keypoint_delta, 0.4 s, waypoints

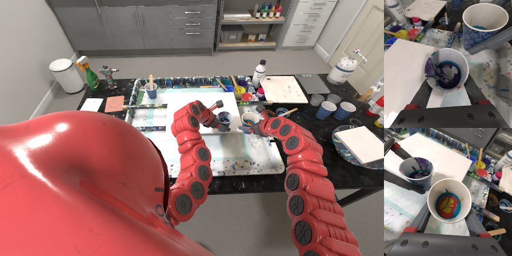R 254 650 542, -25 70 67, 89 -11 44, 61. L 154 679 568, 64 71 31, 43 0 -90, 59. Camera 819, 0 78 63, 100 0 0

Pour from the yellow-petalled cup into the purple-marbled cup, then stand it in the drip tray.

R554465515508501502498497500 L540500458493500452536500456
